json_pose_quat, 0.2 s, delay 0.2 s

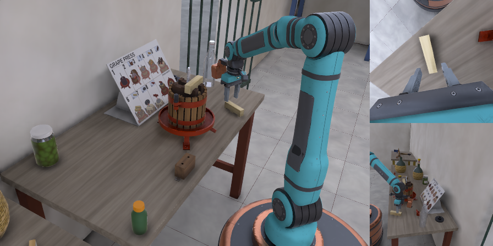R 583 -223 65, -1 0 -100, 8 100 0, 50. Camera -298 899 837, 61 -58 -55, -67 -74 4
{"arm": {"position": [0.583, -0.223, 0.065], "rotation": [0.005, -0.041, -0.999, 0.000], "gripper": 0.050}}

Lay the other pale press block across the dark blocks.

{"arm": {"position": [0.583, -0.223, 0.031]}}
